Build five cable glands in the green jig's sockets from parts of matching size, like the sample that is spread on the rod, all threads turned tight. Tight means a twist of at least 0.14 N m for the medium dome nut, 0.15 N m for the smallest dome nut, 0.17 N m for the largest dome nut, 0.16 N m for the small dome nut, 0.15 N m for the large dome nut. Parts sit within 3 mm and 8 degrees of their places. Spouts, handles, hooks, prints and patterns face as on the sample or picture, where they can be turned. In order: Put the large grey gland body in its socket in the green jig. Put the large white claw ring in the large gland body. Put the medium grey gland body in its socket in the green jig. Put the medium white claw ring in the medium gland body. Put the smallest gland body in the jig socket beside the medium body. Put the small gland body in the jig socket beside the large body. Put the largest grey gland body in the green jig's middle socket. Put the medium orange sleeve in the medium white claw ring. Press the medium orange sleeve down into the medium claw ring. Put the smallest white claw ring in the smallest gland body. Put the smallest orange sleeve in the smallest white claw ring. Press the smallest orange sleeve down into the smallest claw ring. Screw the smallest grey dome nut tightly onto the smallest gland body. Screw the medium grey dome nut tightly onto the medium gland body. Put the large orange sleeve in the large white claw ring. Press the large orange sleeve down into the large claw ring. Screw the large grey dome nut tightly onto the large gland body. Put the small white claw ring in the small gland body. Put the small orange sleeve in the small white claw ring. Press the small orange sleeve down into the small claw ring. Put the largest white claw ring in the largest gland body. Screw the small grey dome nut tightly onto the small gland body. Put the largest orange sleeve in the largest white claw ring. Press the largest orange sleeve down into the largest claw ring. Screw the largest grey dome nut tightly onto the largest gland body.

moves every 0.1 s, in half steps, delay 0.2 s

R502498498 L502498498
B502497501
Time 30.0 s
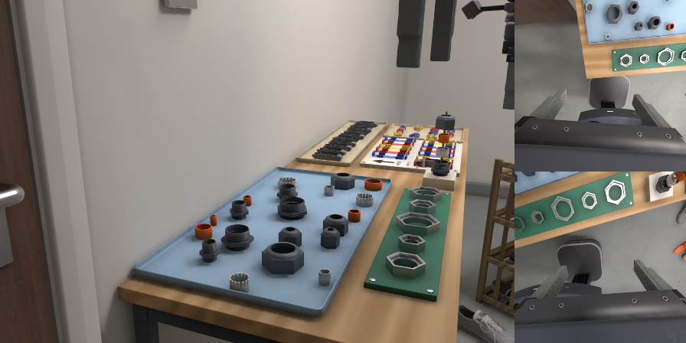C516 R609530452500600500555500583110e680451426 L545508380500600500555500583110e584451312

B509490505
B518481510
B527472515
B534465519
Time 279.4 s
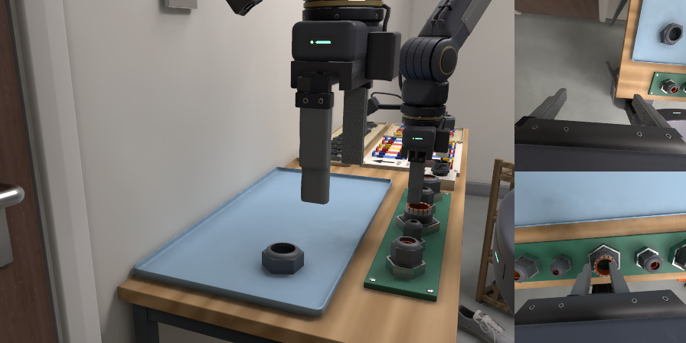C516 R561568441500600501535500594039e608455472 L518531351500600500541500591110e593451343

R414498453498486500500
R414498455500486500500
R414498455500484502500
R414500455500484502500
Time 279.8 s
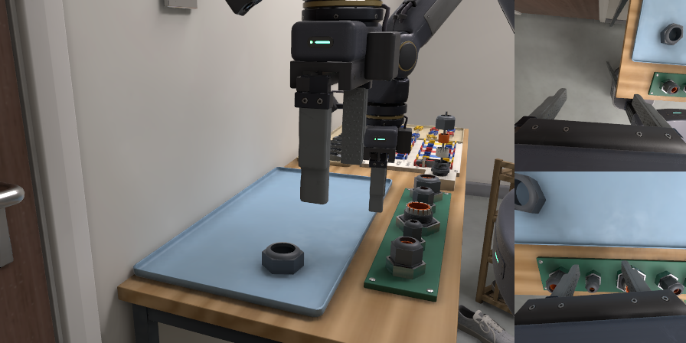C516 R542567431501600500524500597069e594462466 L517531351500600500541500591110e593451343

R414502455500486502500
R414506455498486502500
R416510457498486502500
R425514459500488502500
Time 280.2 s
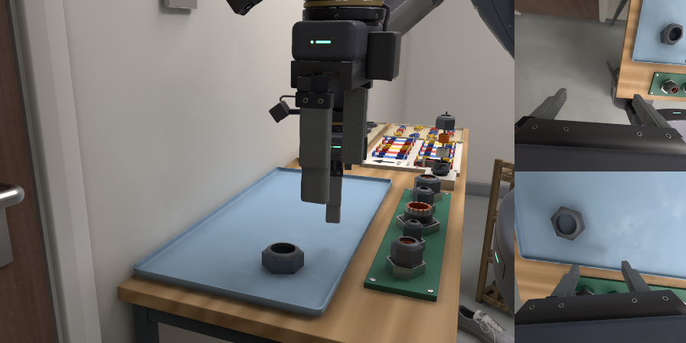C516 R522568420500600500513500599069e581474458 L517531351500600500541500591110e593451343

R444520468500490502500
R467524481500492502500
R487514494
R498502498
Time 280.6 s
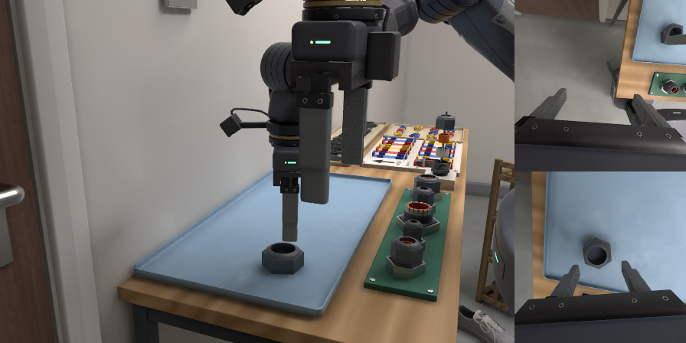C516 R510573414500600501505499600069e573486451 L517531351500600500541500591110e593451343

hold
R502498500498500500500
hold
R502502502
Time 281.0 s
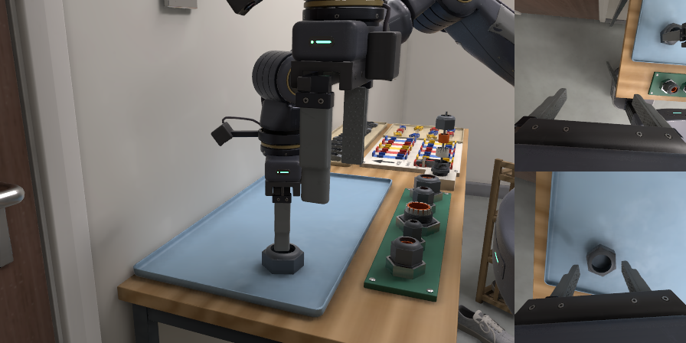C516 R509573413500600500505500600069e573487451 L517531351500600500541500591110e593451343

R505516503
R505532505
R505536505
R502532502
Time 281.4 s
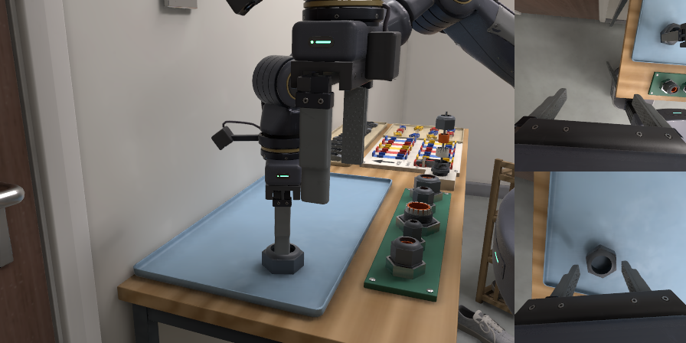C516 R509577414500600500505500600069e572488451 L517531351500600500541500591110e593451343

R502520502
R502512502500500500478
R502506502
hold
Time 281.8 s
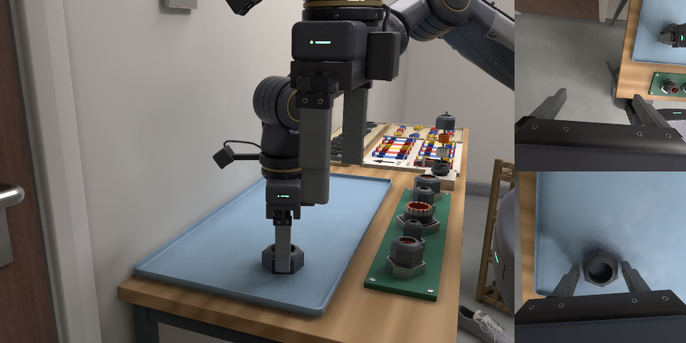C516 R509583414500600500505500600069e571490450 L517531351500600500541500591110e593451343

hold
hold
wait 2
R502498502500500502490
R502496502
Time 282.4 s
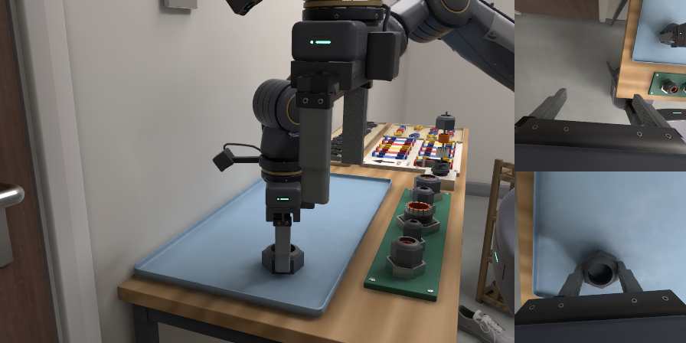C516 R509583414500600500505500600054e570491450 L517531351500600500541500591110e593451343

R502478500500498500500
R504458501500496500500
R515442506500486500500
R528438514500476500500
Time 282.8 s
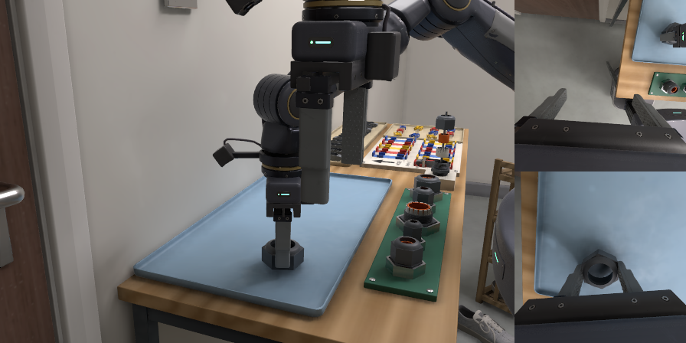C516 R510577414499600500502500600054e572488451 L517531351500600500541500591110e593451343

R546446523500470500500
R562462531500470500500
R570476533500468500500
R573488537500466498500e536458551
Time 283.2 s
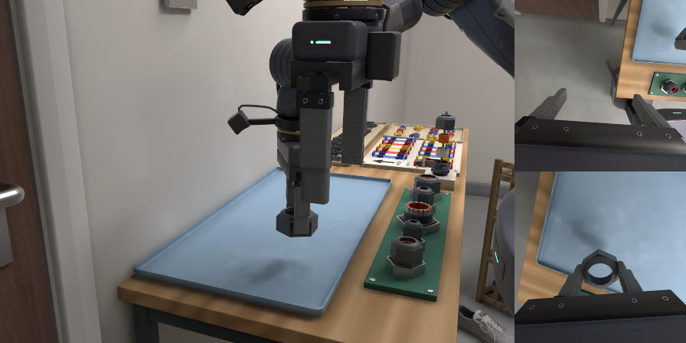C516 R518568418499600500483500599054e579477458 L517531351500600500541500591110e593451343

R575496539502466498500e534466551
R573498537500466500500
R574498535500464500500
R575498537500464500500
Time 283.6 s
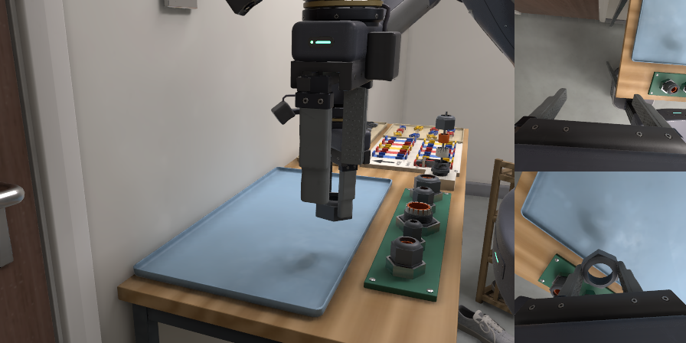C516 R535566427499600500455500589054e587468469 L517531351500600500541500591110e593451343

R575498537500466500500
R573500537500468500500
R574500535502468498500
R575500537502468498500
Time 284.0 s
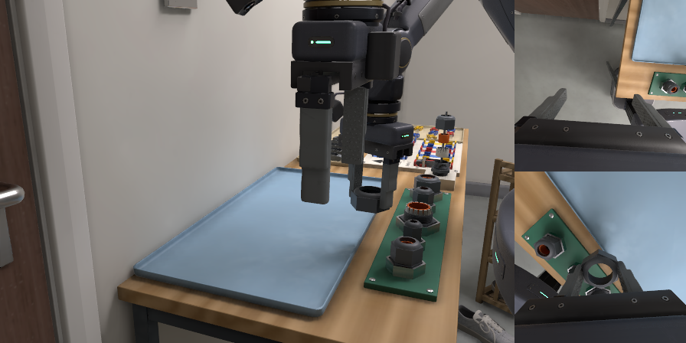C516 R551566435499600500434500575054e597462478 L517531351500600500541500591110e593451343

R570502535500468500500
R564504532500470500500
R553506526500476500500
R537508518500484500500
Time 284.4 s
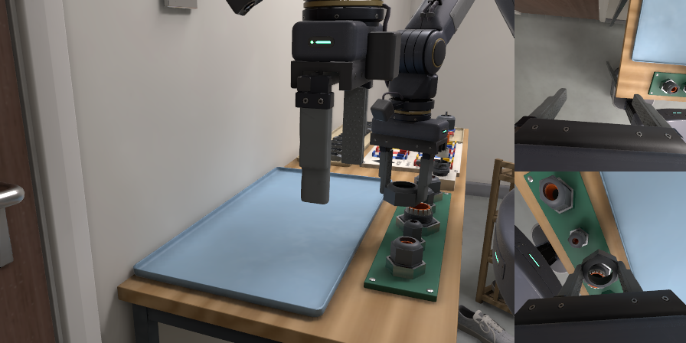C516 R564567442500600500420500559054e607458484 L517531351500600500541500591110e593451343

R520506509
hold
hold
R507504507
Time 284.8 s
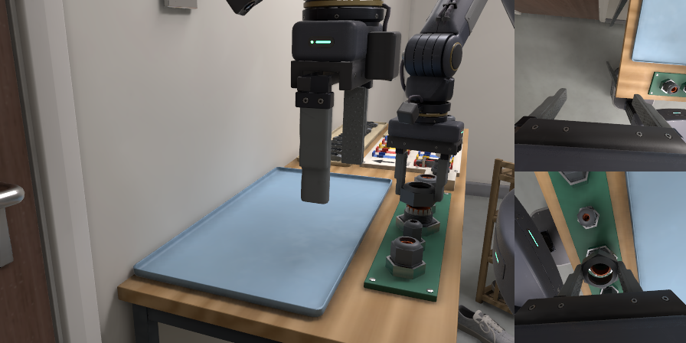C516 R569568444500600500416500554054e609457486 L517531351500600500541500591110e592451343

R512510512502500500500
R508512511
R505512505
R502514502
R502512500
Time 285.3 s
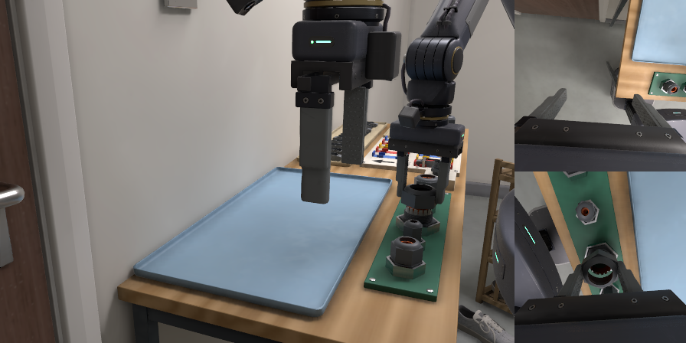C516 R570570446500600501416500554054e609457486 L517531351500600500541500591110e593451343

R502512500
R502514502
R502514502
R502512500
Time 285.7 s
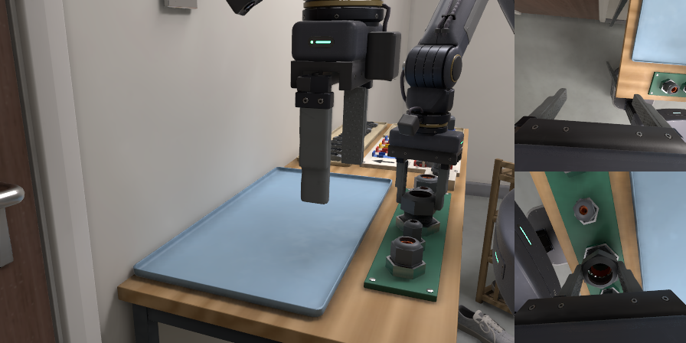C516 R570574446500600501416500554054e606458486 L517531351500600500541500591110e593451343

R502506500
hold
hold
R502502502500546500500
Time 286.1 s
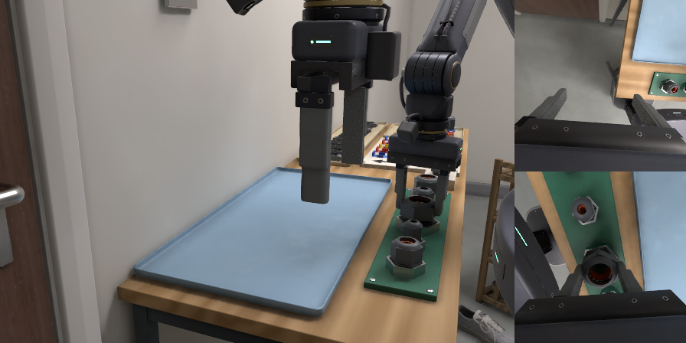C516 R570575446500600500416500554054e605459485 L517531351500600500541500591110e593451343

R502502502500592500500
R502502500500608500500
R502502500500612500500
R502502502500610500500
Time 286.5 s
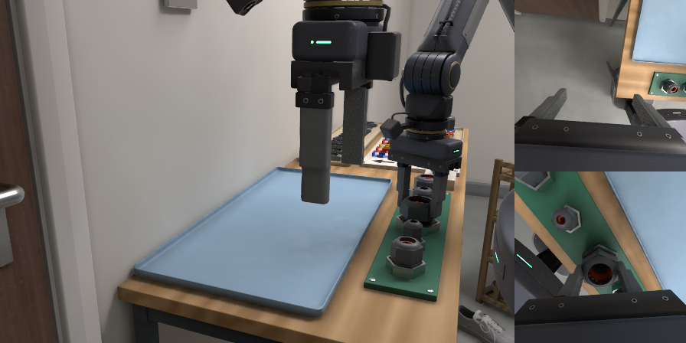C516 R570575446500600500455500589054e606457481 L517531351500600500541500591110e592451343

R502502502500612500500
R502502502500612500500
R502502500500612500500
R502502500500614500500
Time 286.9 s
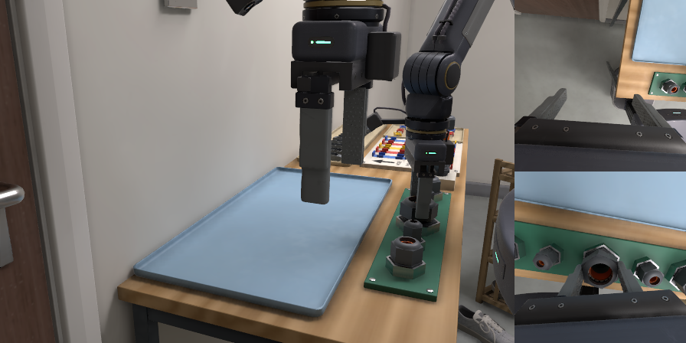C516 R570575446500600500544500590054e609454473 L517531351500600500541500591110e592451343

R502502500500612500500
R502502500500612500500
R502500500500610500500
R502500500500612500500
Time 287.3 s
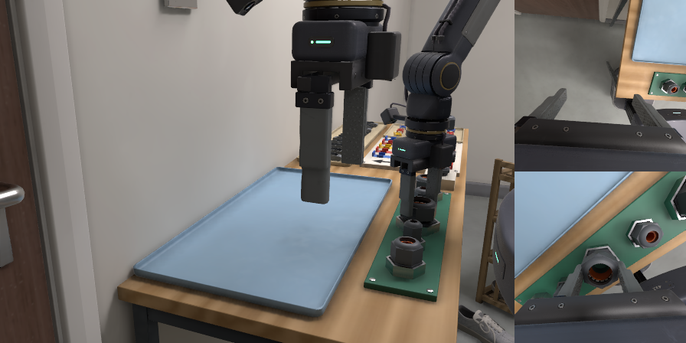C516 R570576446500600500593500538054e611453465 L517531351500600500541500591110e592451343

R502500500500610500500e506498463
R502500500500612500500
R502500500500604500516
R502500500500564502500
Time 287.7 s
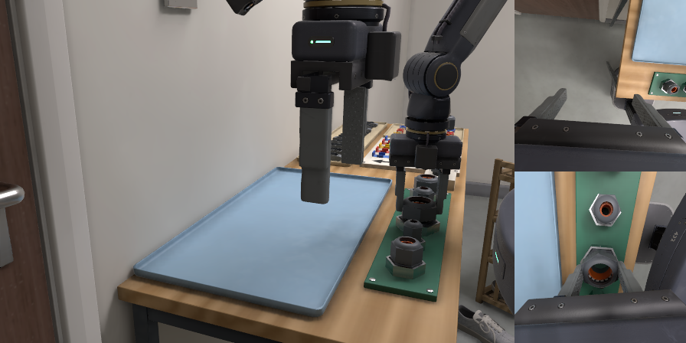C516 R570576446501600500590499456054e613452456 L517531351500600500541500591110e592451343

hold
R500500500500502500500
hold
hold
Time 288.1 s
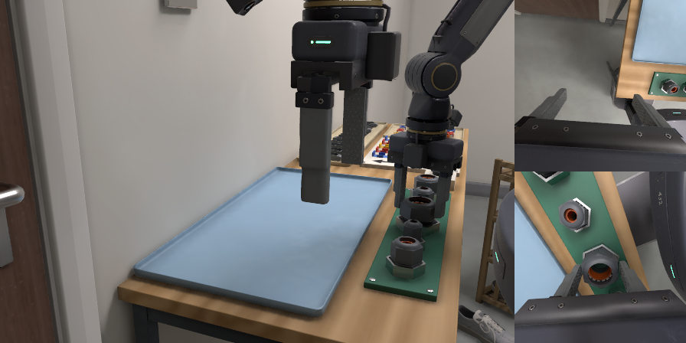C516 R570576446500600500574500433070e614452452 L517531351500600500541500591110e592451343

R504500501500492500500
R504498501500456500500
R502498502500416500500
R502498502500396500500
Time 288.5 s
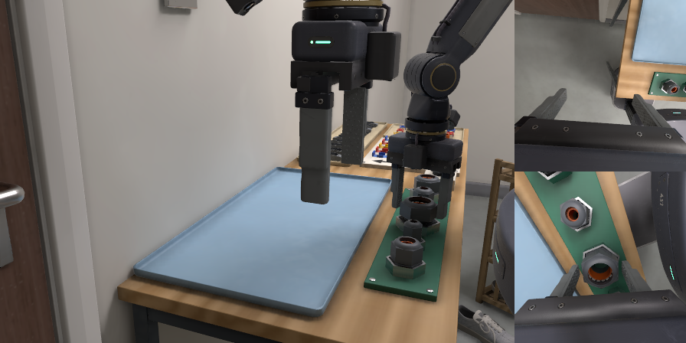C516 R570576446501600501582500443070e613452454 L517531351500600500541500591110e592451343

R502498502498394500500
R502500500500392500500
R502500500500392500500
R502498500500394500500
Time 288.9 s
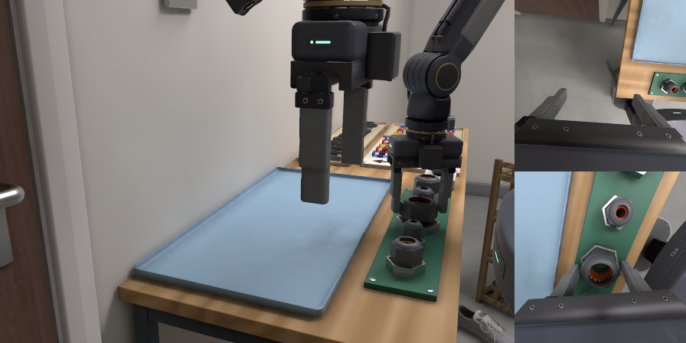C516 R570576446500600501596499529070e611453462 L517531351500600500541500591110e592451343

R502498502500394500500
R504500501500396500500
R504500501500394500500
R502498502500396500500
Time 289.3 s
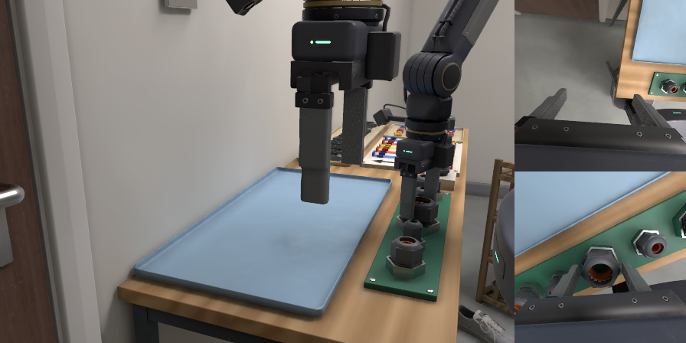C516 R570576446500600501546499589070e609454470 L517531351500600500541500591110e592451343

R502498500500394500500
R502498500500392500500
R502500502500394500500
R502500502500394500500e486516541
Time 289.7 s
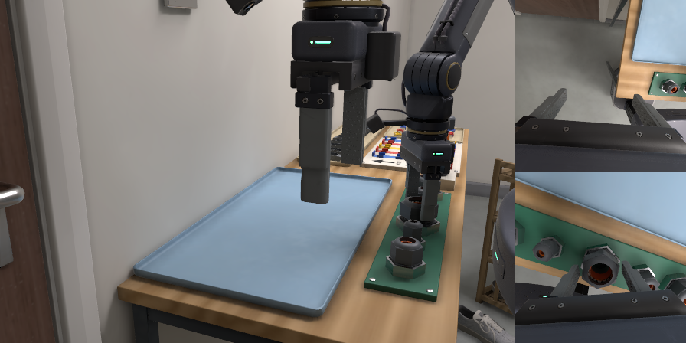C516 R570576446500600500468500595070e607456478 L517531351500600500541500591110e592451343

R504498499500396500500
R502498500500394500500
R502500500500392500500
R502500500500392500500
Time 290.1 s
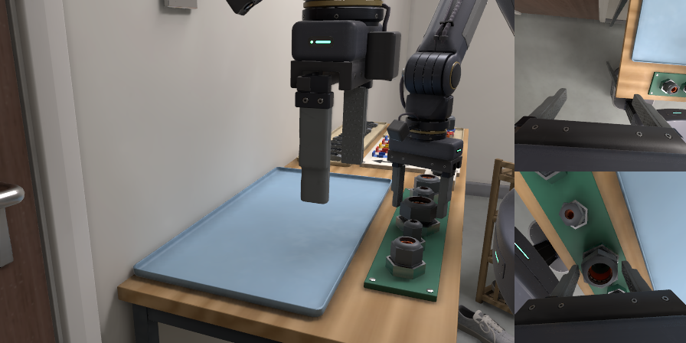C516 R570575446500600500410500544070e605459486 L517531351500600500541500591110e592451343

R502498502500392500500
R502498502500394500500
R502500500500394500500
R502500500500392500500
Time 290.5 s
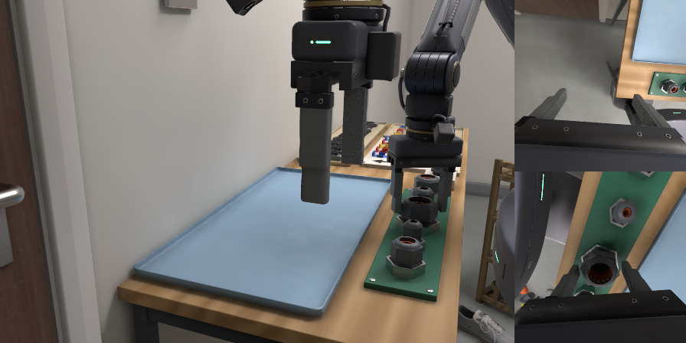C516 R570575446500600500403500475070e602463493 L517531351500600500541500591110e593451343

R502500500500392500500
R502498502500392500500
R502498502500402500477
R502500500500434500500
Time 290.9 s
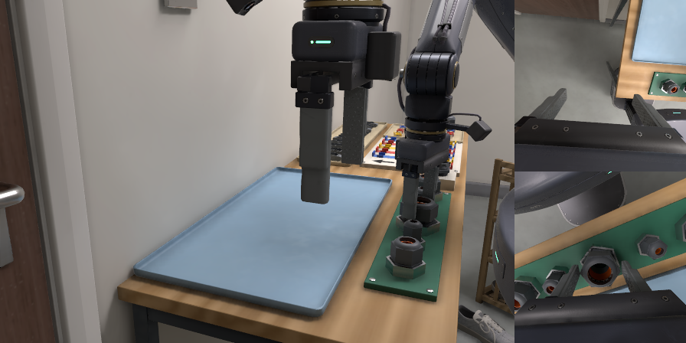C516 R570575446500600500459501409070e600468499 L517531351500600500541500591110e593451343

R502500500500472500500
hold
hold
hold
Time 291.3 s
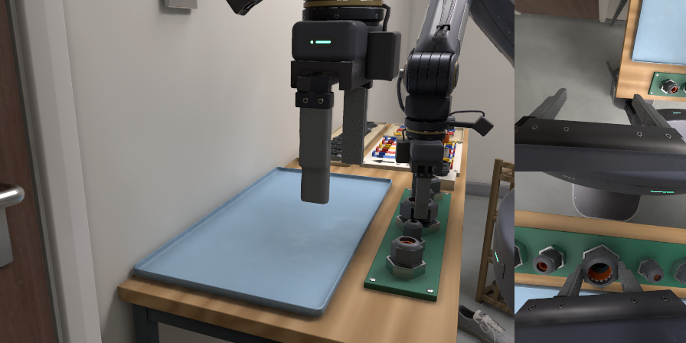C516 R570575446501600501479501402054e599470501 L517531351500600500541500591110e593451343

hold
R502498500500546500490
R502500500500590502500
R502500500500604502500
R502500500500608500500
R502500500500608500500
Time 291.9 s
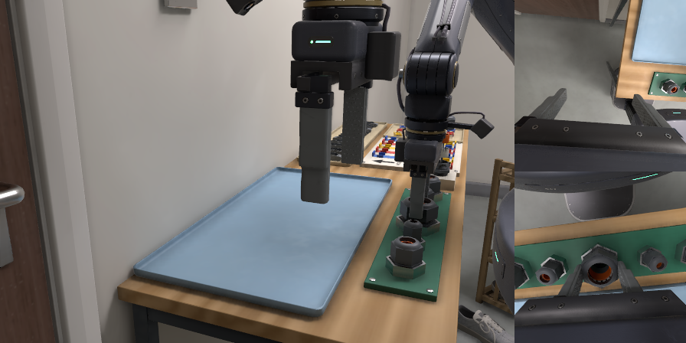C516 R570576446500600501433501426054e601466496 L518531351500600500541500591110e593451343

R502500500500606502500
R502500500500608502500
R502500500500606500500
R502500500500604500500
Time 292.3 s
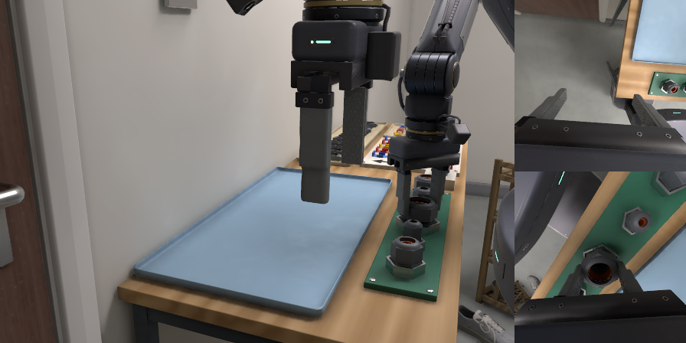C516 R570576446500600500400500498054e603461490 L517531351500600500541500591110e593451343

R502500500500608500500e508488474
R502500500500606500500
R502500500500608500500
R502500500500608502500
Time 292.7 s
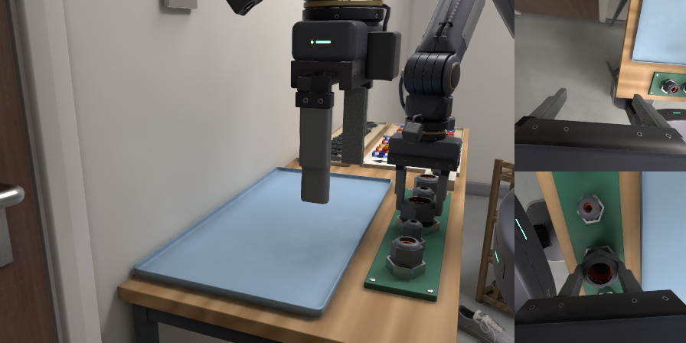C516 R570576446501600500429500570054e605458484 L517531351500600500541500591110e593451343

R502500500500606500500
R502500502500606500500
R502500502500604500500
R502500502500606500500
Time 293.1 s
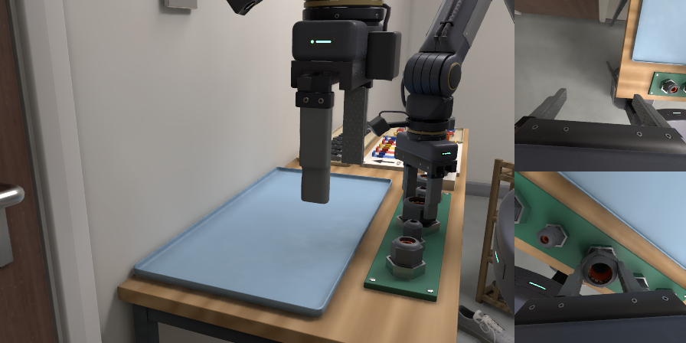C516 R570576446500600500502500600054e608455476 L517531351500600500541500591110e592451343

R502500502500606500500
R502500502500608500500
R502500502502606500500
R502500502502604500500
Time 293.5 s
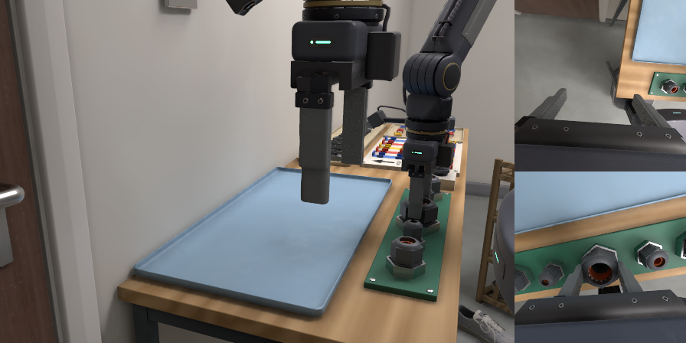C516 R570576446500600500574500567054e610453469 L517531351500600500541500591110e592451343

R502500502500608500500
R502500502500606500500
R502500502500608500500e506498463
R502502502500608500500
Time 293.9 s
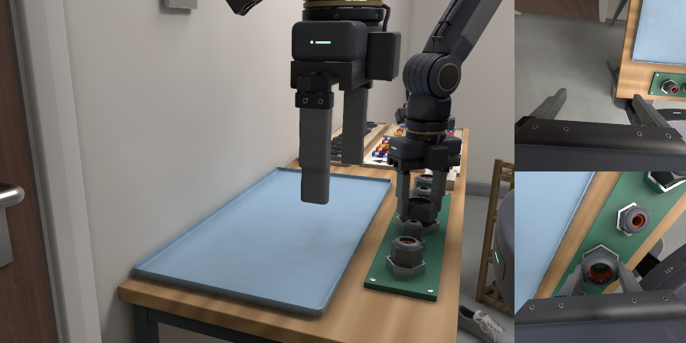C516 R570576446501600500600499505054e612452460 L517531351500600500541500591110e592451343

R502502502502600502516
R502500502502562502500
R502500502
hold
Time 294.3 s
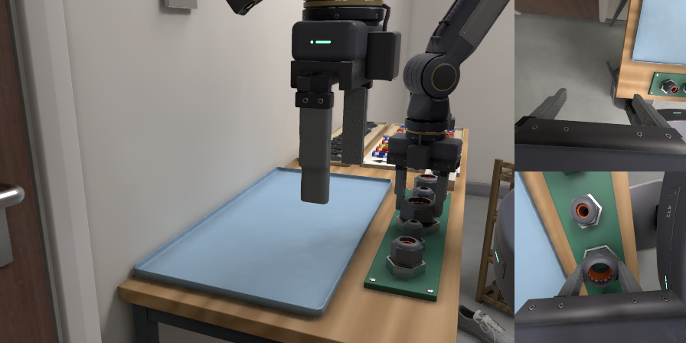C516 R570576446500600501575500433054e613452452 L517531351500600500541500591110e592451344

hold
hold
hold
hold
